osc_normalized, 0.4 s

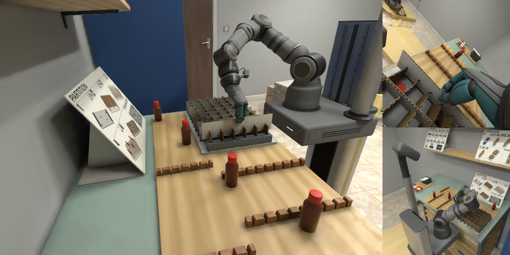R 398 143 107, -2 -4 -100, -3 100 -4, 0, tips 12 33 105, 16 44 105, 3 44 104. Base. Camera 662 751 402, -15 -89 -44, -98 19 -5

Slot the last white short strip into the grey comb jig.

[-0.001, 0.001, -0.163, 0.000, 0.000, 0.000, 1.00, 0.000, 0.000, 0.000, 0.000, 0.000, 0.000, 0.000, 0.000, 0.000, 0.000, 0.000, 0.000]
